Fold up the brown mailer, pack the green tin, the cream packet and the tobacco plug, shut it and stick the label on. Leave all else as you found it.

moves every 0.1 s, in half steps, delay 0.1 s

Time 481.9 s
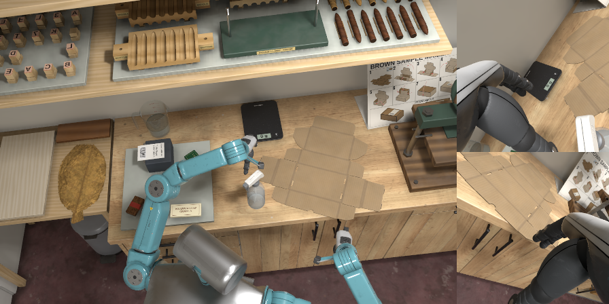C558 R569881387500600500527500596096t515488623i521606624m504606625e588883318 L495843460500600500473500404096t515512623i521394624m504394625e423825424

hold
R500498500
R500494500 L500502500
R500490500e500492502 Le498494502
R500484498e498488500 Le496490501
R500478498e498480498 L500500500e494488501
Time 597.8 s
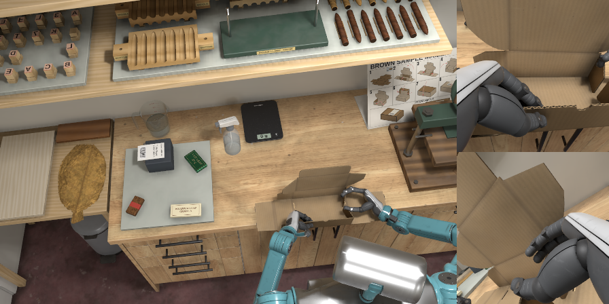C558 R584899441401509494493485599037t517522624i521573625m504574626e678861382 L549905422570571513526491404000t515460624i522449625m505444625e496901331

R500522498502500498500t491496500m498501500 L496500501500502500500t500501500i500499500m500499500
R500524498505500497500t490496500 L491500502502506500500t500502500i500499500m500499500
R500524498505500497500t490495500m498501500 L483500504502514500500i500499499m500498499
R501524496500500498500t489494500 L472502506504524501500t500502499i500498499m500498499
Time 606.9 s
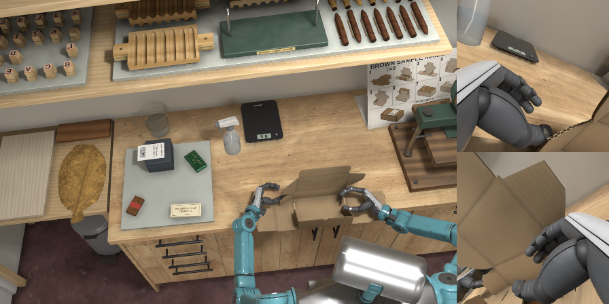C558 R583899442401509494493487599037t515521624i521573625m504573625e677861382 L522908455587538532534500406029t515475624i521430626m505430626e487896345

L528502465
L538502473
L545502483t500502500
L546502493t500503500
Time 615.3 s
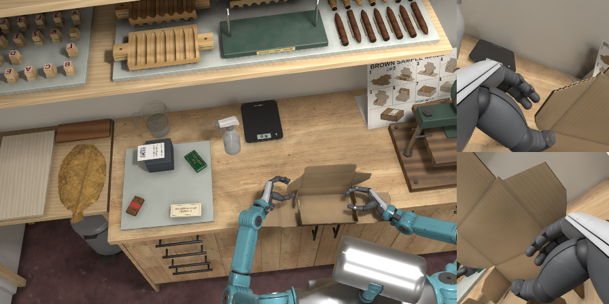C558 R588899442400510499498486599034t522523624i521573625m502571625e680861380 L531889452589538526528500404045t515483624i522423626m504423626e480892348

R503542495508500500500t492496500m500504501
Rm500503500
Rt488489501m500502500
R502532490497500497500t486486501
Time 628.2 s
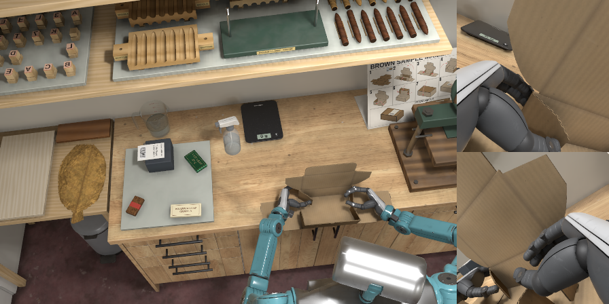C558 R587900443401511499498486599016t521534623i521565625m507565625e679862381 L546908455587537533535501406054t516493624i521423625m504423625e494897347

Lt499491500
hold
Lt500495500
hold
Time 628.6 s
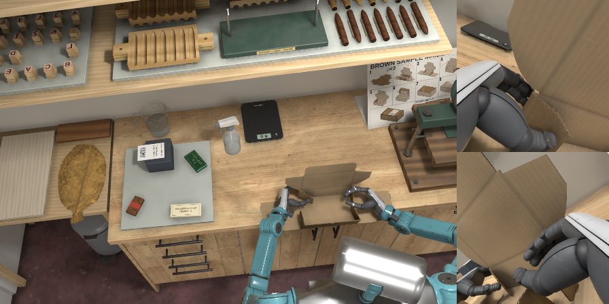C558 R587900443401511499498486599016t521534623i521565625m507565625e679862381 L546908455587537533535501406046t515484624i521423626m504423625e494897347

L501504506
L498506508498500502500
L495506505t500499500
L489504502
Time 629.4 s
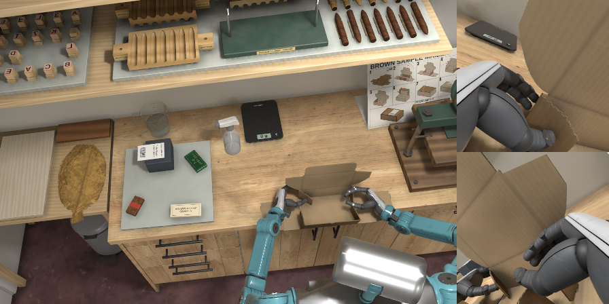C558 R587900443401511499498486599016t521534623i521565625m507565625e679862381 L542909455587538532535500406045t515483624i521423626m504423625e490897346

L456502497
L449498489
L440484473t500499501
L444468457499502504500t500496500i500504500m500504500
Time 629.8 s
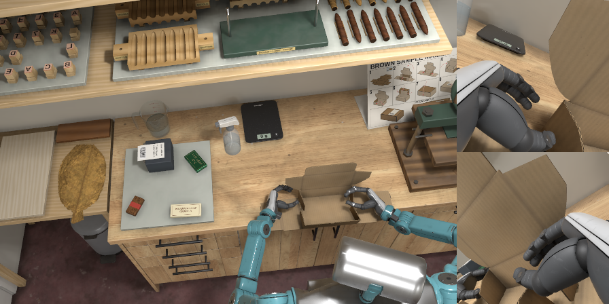C558 R587900443401511499498486599016t521534623i521565625m507565625e679862381 L532908452587538532535500406046t515484624i521423626m504423625e481894342

L468456446497508514500t500495500i500505500m500505500
L496452442493514525500t500495500i500505500m500505500
L515450440491516531500t500496500i500506500m500505500
L525452440493518533500t500496500i500504500
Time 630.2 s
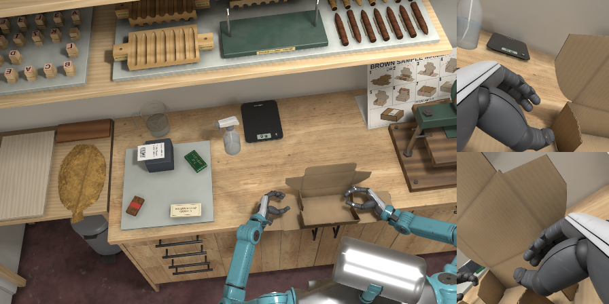C558 R587900443401511499498486599016t521534623i521565625m507565625e679862381 L526899440583549526529502404035t515479624i521428626m504428625e472892336

L539462443493518533500t500501500i500501500m499500500
L554472450491518533500t500494499i500504499m500502499
L568484457491518533500t500498500i500501500m500501500
L577496463493516533500t500496500i500503500m500502500
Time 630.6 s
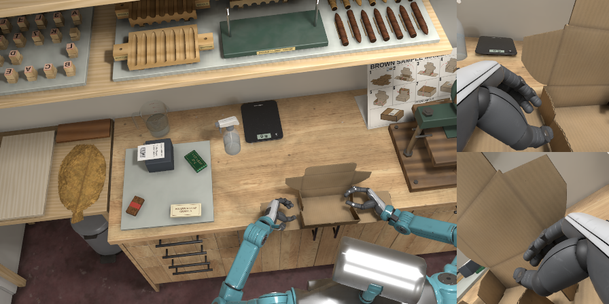C558 R587900443401511499498486599016t521534623i521565625m507565625e679862381 L534892427571569513517502401028t515475624i521433625m504431625e471890340

L578506470494514529500t500502500i500499500m500500501
L572516477495512523500t500501500i500499500
L563532491t500501500
L551542501497504503500
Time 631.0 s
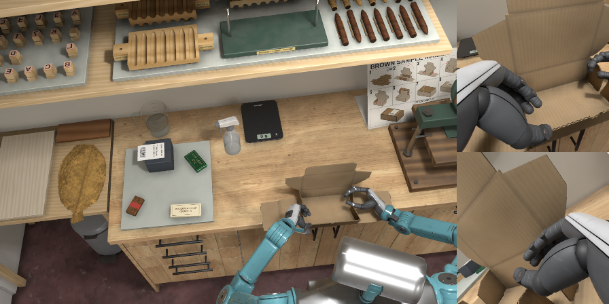C558 R587900443401511499498486599016t521534623i521565625m507565625e679862381 L549894420557582505507501400028t515475624i521433625m504432626e479892348

L534544505
L519538506
L511528506
L505518505
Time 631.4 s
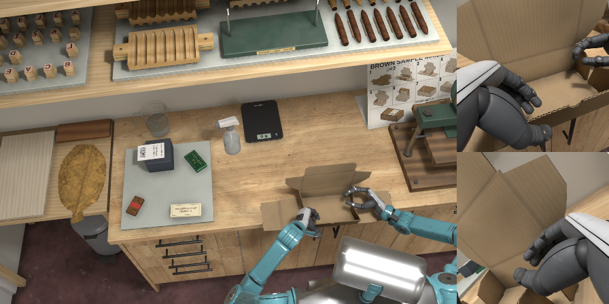C558 R587900443401511499498486599016t521534623i521565625m507565625e679862381 L556902420557582503506500400028t515475624i521432625m504431626e483894346

hold
L501504504
Li500501500m500502499
Lt500496500i500505500m500506499
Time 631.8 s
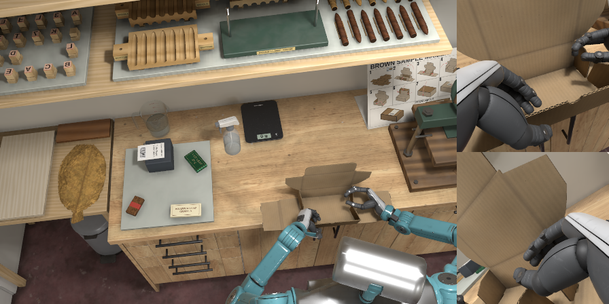C558 R587900443401511499498486599016t521534623i521565625m507565625e679862381 L556904420557582504506500400028t515475624i521432625m504432626e483895346

hold
Lt500496500i500505500m500505500
Lt500496500i500505500m500504500
Li500505500m500504500
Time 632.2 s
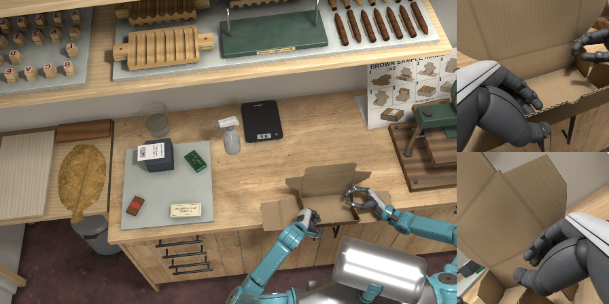C558 R587900443401511499498486599016t521534623i521565625m507565625e679862381 L556904420557582504506500400017t515471624i521439625m504439625e483895346

Lt500497500i500505500m500504500
Lt500496500i500505500m500504500
Li500505500m500504500
Lt500496500i500506500m500504500
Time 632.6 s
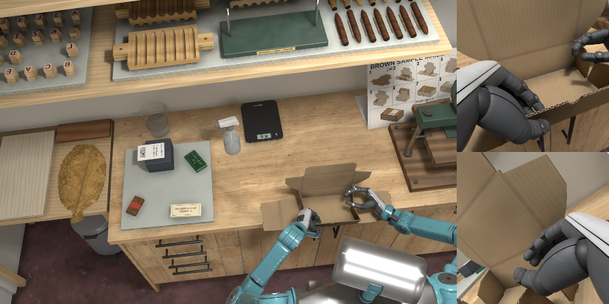C558 R587900443401511499498486599016t521534623i521565625m507565625e679862381 L556904420557582504506500400006t516466624i521445626m504444625e483895346

Lt500496500i500505500m500505500
Lt499496500i500503499m500499500
Lt499496500i500501499m500499500
L501504504t500498499i500505498m500502499
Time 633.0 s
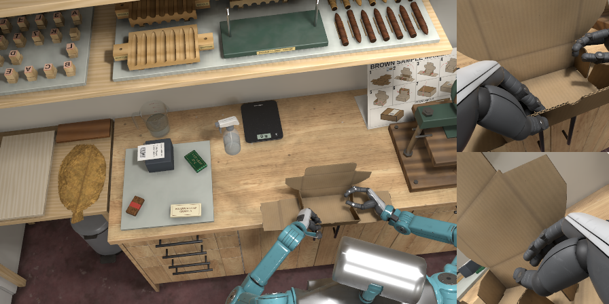C558 R587900443401511499498486599016t521534623i521565625m507565625e679862381 L556903420557582504506500400002t515463624i521447626m504444625e483895346

L501502506t501488496i499512496m500507498
L500502508t503479491i498519493m500510496
L500502508t504473487i498520490m501510495
L500502508i498519491m501508496
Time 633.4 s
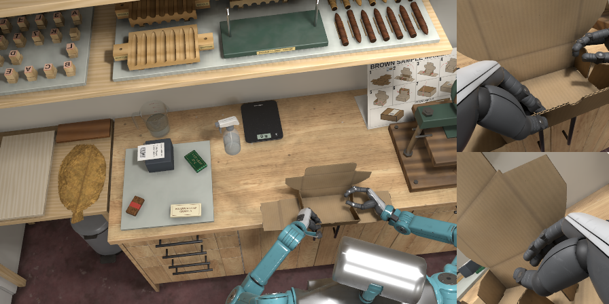C558 R587900443401511499498486599016t521534623i521565625m507565625e679862381 L556904421557582504506500400000t515462624i521451625m504448625e484894346

L500502510t504472487i498519491m501508496
L500502510
Rt498500500 L500502510
Rt499501500i500499500m496499500
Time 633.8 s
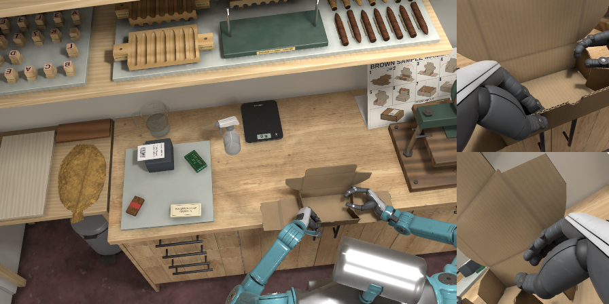C558 R587901443401511499498485599020t516530624i521565625m508566625e679862381 L556903422557582504506500400000t515462624i521451625m504449625e484894347

L500504508
hold
hold
R507520504480494500500t499499500
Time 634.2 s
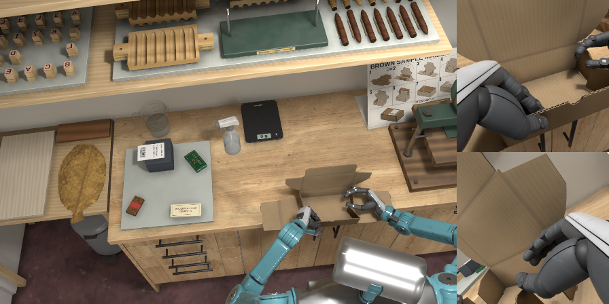C558 R587901443401511499498485599019t516531624i521564625m508566625e679862381 L556903422557582504506500400000t515462624i521451625m505449625e484894347

R509508506471490500500i500501500
R509502508463492500500
R507502508457496499500t500499500m498501500
R505504503464500498500t500497501i500502500m498504501 L501504504
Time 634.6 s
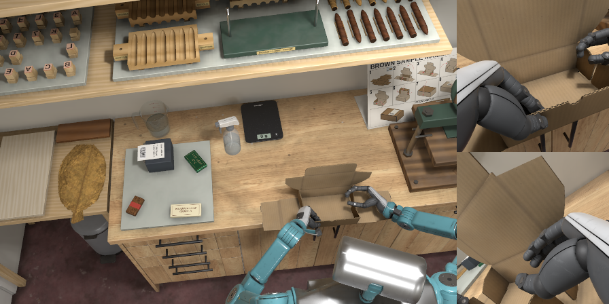C558 R589898444401511492493506600020t515530624i521565625m506563624e681855383 L556903423557582504506500400000t515462624i521451625m505449625e484894348

R506508499476500499500t500493501i500506500m498507501 L501504506
R507512495t500492501i500508501m498510501 L500504508
R507512495t500493500i500506500 L500504508
R507514495496500501500m498508500 L502504509
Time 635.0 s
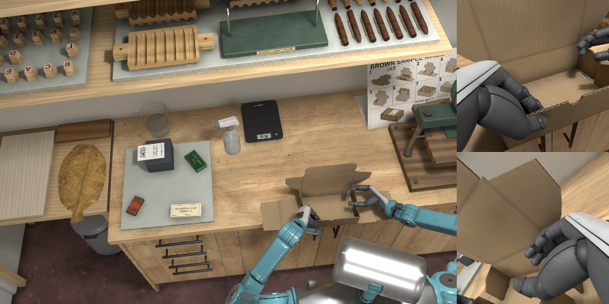C558 R589897443401511492493511599034t515522625i521572626m506569625e682853383 L556903423557582503506500400000t516462624i521451625m505449624e484894348

R505514495m497507500 L502504509
hold
Rm496505501
Rm497504501 L502504502
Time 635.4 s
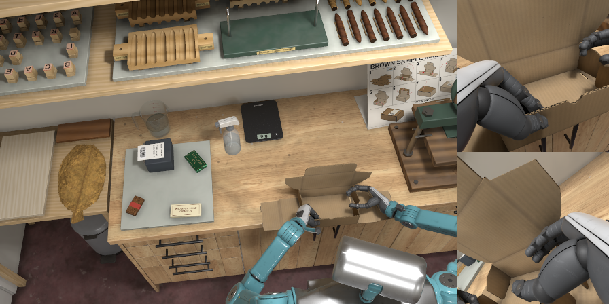C558 R590897442401510492493510599038t515520624i521573625m506574625e683853382 L556903424557582503506500400000t516462624i521451625m505449624e484894349

Rm496504501
Lm500506497
Rm496503500
Rm496502500
R504518499500500500500m496502500
R507522497512500501500m496502500
R507526497520500502500m496502500
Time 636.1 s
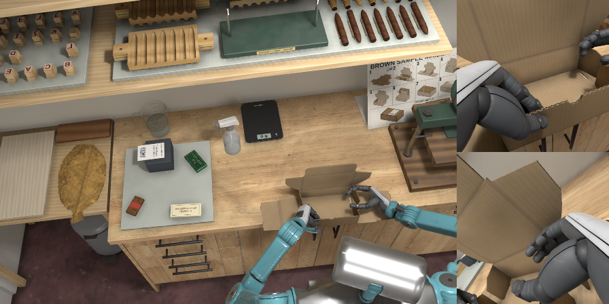C558 R590897442401511492492503600038t515520624i521573625m504574625e682854382 L556903424557582503506500400000t516462624i521451625m504449625e484894349

R504526499520500502500
R502524498516500501500
R502522498512500502500
R500522498506500501500m497501500
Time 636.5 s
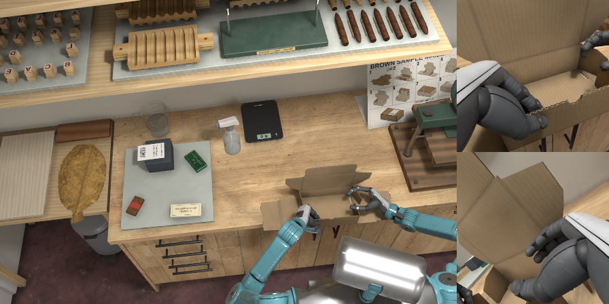C558 R590899442401510494492487599038t518521624i521573625m503575625e680859381 L556903424557582504506500400000t516462624i521450625m504449625e484894349

R498522498502500500500
Rt495499500
R500520500t493498500m498500500
R500520500m499500500
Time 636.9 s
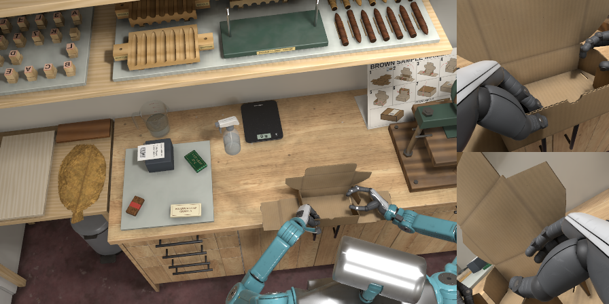C558 R590899442401510494492483598037t520522624i521573625m503575625e680860381 L556903424557582504506500400000t516462624i521450625m504449625e484894349

Rt491497499
Rm499500500
Rt490497499
Rt489497500m499499500
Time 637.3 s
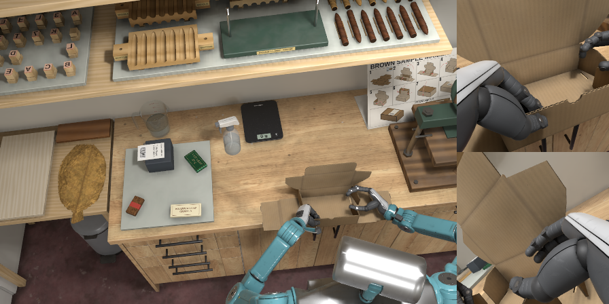C558 R589899442401510494492484598037t519522624i521573625m503574625e680860381 L556903424557582504506500400000t516462624i521450625m504449625e484894349

Rt488496500
Rt488496500
Rt487497499
Rt487497499
R501522496498498500500t486497499m499500501
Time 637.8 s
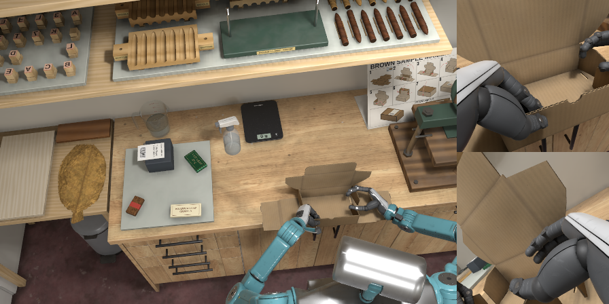C558 R589899442401510494492485599038t518520624i521573625m504573625e680859381 L556903424557582504506500400000t516462624i521450625m504449625e484894349

R501522496498494500500t486497499 Lt502477491i498516493m500505498
R500522498498494498500t485497499 Lt501491497i499506498m500502499
R500524498498494498500m500499500 L502502500t500501500i499500500m500499500
R501524496498496500500 L500492500t500501500i499499500
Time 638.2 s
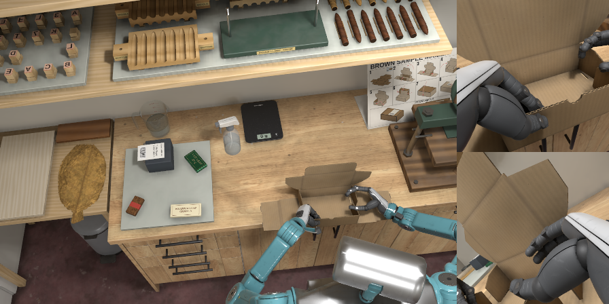C558 R589899442401510490489485598038t518520625i521573625m504573626e679858383 L556903424557582504506500400000t516463624i521449626m504448625e484894349

Rt484498498 L498478502t500502500i500498500m500498500
Rm499500499 L495462503t500501500i500495501m500498500
Rt483498498 L490452500500498498500t500500499i500498500
L473458482504492491500t500506499i500488499m500492500
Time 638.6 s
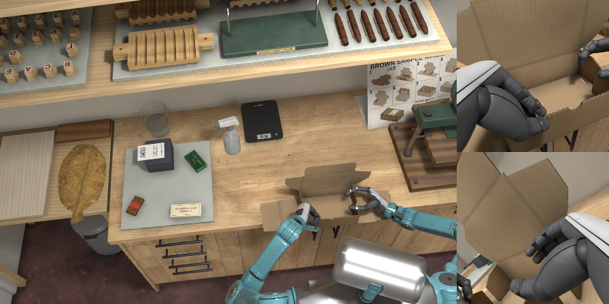C558 R589899442401510489488486598037t517521625i521573625m504573625e679858383 L555896424558582504507500400002t516465624i521449626m504446625e483893351

Rt483497498 L455472462508484481500t500512500i500482501m500488500
Rt482497498 L443484453509480475500t500516501i500481500m500487500e453506402
L440490457510478473500t500518501i500483500m500486500e453500392
Rt482497497 L436502466510478473500t499515500i500485499m500485500
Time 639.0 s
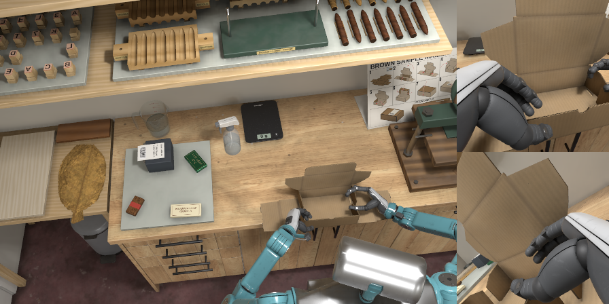C558 R589899442401510489488486598037t517521625i521573625m504573625e679858383 L544891416568571518521504402035t516481625i521429626m504432625e475893333

L434512474510478473500t500508500m500487500
Rt482497497 L431520479509476475500
L430526483509476475500
Rt482497498 L430530485510478473500
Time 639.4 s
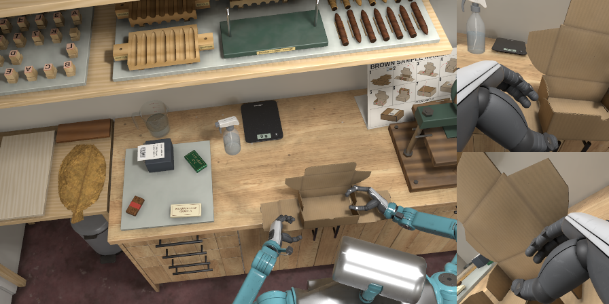C558 R589899442401510489488486598037t516521624i521573625m504573625e679858383 L530894411576555534538506408055t515489624i521419625m504419625e470890310

Rt481496498 L430532485510478473500
L433538486509478475500
L439544487509476475500
L445550488509478475500
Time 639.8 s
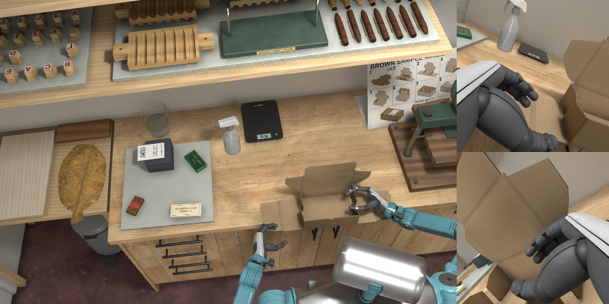C558 R589899442401510489488486598038t516520624i521573625m504573625e679858383 L515901408578538550553504415055t515489624i521418625m504419625e471885294

L451550490509480477500
L464538494508484483500
Rt481498497 L478524497504490489500
L492514500501494494500
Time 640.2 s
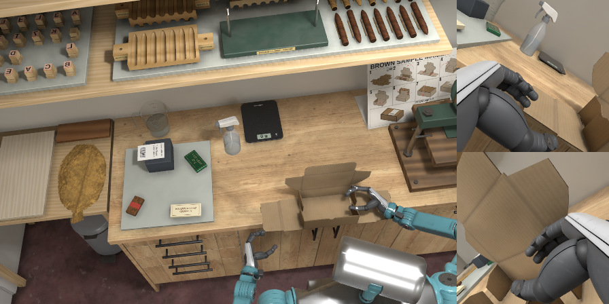C558 R589899442401510489488486598038t515520624i521573625m504573625e679858383 L507908406576524560562500422055t515489624i521418625m504419625e473884290

Rm500501500 L498506502
hold
hold
hold
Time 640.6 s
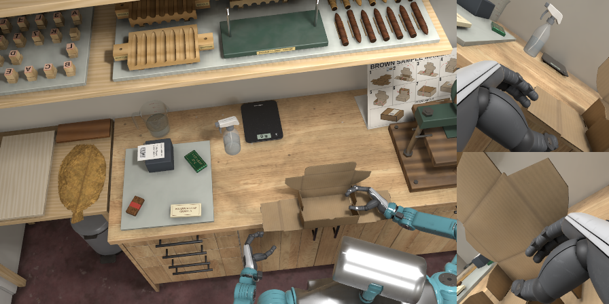C558 R589899442401510489488486598038t515520624i521573625m505574625e679858383 L507909406575524561563500422055t515489624i521418625m504419625e474884289

hold
R502524498496500499500m499499500 L501512504
R502524498492500498500 L503526503
L505548503500498500500
L509564504
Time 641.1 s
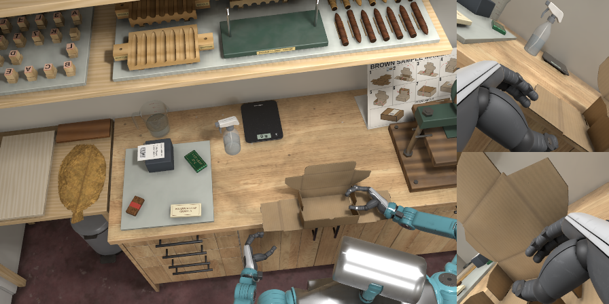C558 R589899442401510489488490599038t513520624i521573625m504573625e679857383 L507914406575524562563500423055t515489624i521418625m504419625e474885290

L515560515500496500500
L521546527
Rt484498498m499500501 L526526540
L527506545498500502500
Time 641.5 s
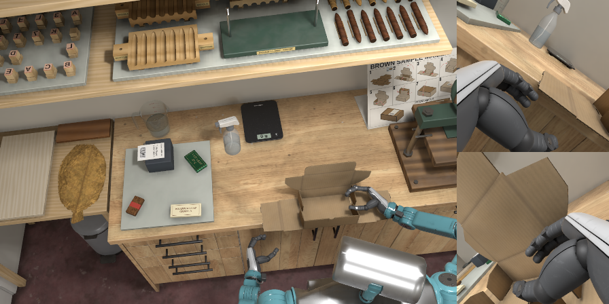C558 R589899442401510489488490599038t513520624i521573625m504574625e679857383 L511923411574523563565500424055t515489624i521418625m504419625e479891296

Rt485498498 L524486540495502503500
L518470530495506505500
L508456520494510507500
Rt486499498m498499499 L502448511494512509500i501500500
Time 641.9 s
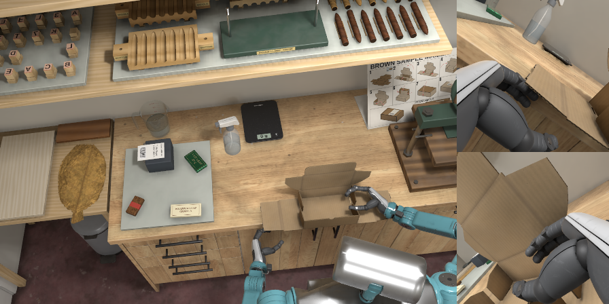C558 R589899442401510489488490599039t513520624i521573625m504574626e679857383 L515919417575527560563500422055t515489624i521418625m504419625e481893301

L496456509494520509500
L493468513496530509500
Rt487499498 L490478516496536509500
L492482517496538507500i500499500
